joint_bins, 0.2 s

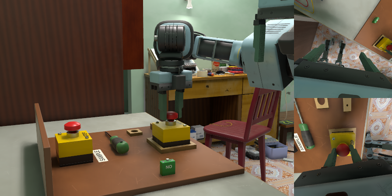R joints 10 96 34 131 100 -94 140, 367 -390 104, 1 0 -100, -99 11 -1, 40. L joints 150 1 -74 93 117 -103 99, 359 -69 275, 0 0 -100, 0 -100 0, 110. Torso joints 296. Base. Camera 936 244 312, -60 -78 -19, -79 61 -1

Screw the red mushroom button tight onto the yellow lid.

130 130 124 128 128 130 202 80 128 128 128 128 128 128 128 255 128 128 128 128
